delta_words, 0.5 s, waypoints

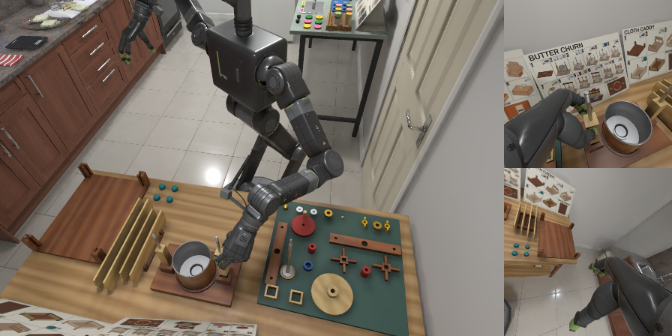R -471 605 1161, 0 100 0, -74 0 -67, 96, tips 15 -12 123, 21 106 124, 4 106 125, -13 107 122, -28 104 102. L -125 850 423, -49 87 11, 22 0 98, 20, tips 15 -27 124, 24 -62 126, 7 -63 125, -10 -43 56, -22 -42 51. Base. Camera 1042, -3 74 67, 100 4 0

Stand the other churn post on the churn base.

R right 0 tipaway 0 L left 1 down 10 near 2 tipaway 1 ccw 4 close 14t504473491i497516494m499513494r501501500l500500500 B500500500
